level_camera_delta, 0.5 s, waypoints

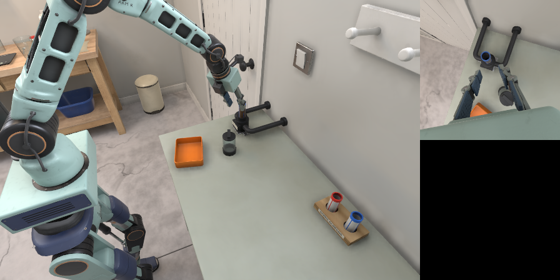R 58 530 782, 27 91 31, 80 -3 -60, 48. Base. Camera 697, -5 67 74, 100 8 0

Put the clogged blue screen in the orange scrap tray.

R510495520512516495500 B500500500
